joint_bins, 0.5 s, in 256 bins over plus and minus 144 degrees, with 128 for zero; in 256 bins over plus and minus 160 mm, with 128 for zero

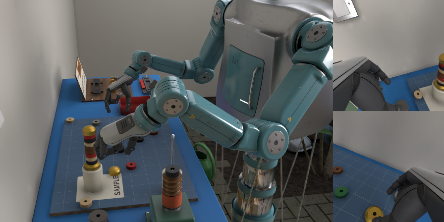R joints 2 27 10 110 40 -68 23, 457 -325 89, 10 41 -91, 97 -23 0, 36, tips 15 12 124, 15 82 125, 6 44 74. L joints 46 15 -7 86 35 -85 20, 605 203 225, 0 -42 -91, -100 -1 0, 31, tips 15 -15 124, 16 -78 125, 6 -43 74. Torso joints 402. Base. Camera 784 953 696, -35 -84 -42, -93 38 1

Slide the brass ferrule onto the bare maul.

128 130 128 131 129 128 130 97 128 128 128 128 128 128 128 128 128 129 129 128 131 129 126 130 83 128 128 128 128 128 128 128 128 128 94 128 128 128
